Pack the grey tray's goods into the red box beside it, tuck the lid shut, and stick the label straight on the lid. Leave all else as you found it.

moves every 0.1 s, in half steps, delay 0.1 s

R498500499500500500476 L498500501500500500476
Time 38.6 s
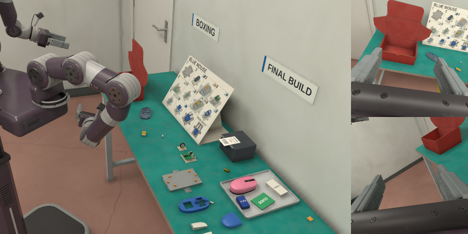C531 R426681558481509598594529516094e469617485 L380638639585537538542498409094e325552594

R515524498486504490500 L484510524486482498500
R542564494467510471500 L463524562465454491500
R557586484453512461500 L448532581452436486500
R563590473447510461500 L443538579449430482500
R563584458444508464500 L440538567451430481500
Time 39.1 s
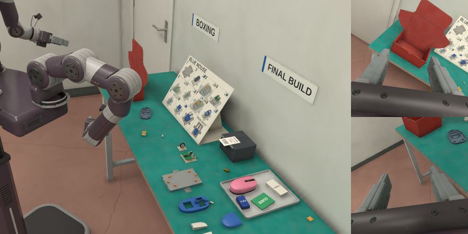C531 R436695555492538592599510504070e470613487 L372644653571544555569472434070e325553598

R560578445443504466500 L437536556454430478500
R556572431440500469500 L438536546456430474500
R553564420437498475500 L438536538458430473500
R548552410433494480500 L441536530459428471500
R540540401433492486500 L443536522462428468500
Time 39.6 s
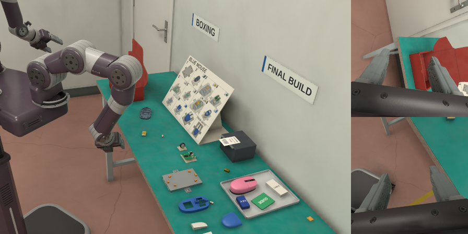C531 R453716537511581558598483506070e470605493 L356655666541559570579439505070e327555603

R528524402435492495500 L445536515464428466500
R515510408441494503500 L450538506465426464500
R502496423449496510500 L456536501467426463500
R491484439457496516500 L462534495469428464500
R483478459467498519500 L467534490471428464500
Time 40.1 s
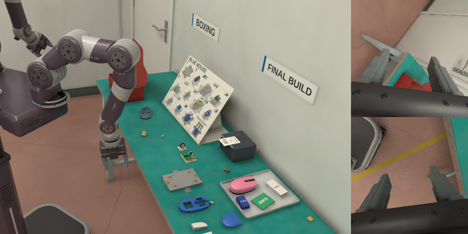C531 R458720513508599510597490520070e467595502 L343665669515573566528432568070e329557607

R479472479477502520500 L473534486474426463500
R477470501487504521500 L480532482476428463500
R480468519496504520500 L485530479476428463500
R486470531504506516500 L492528479476428461500
R490472541509506513500 L499526477478428462500
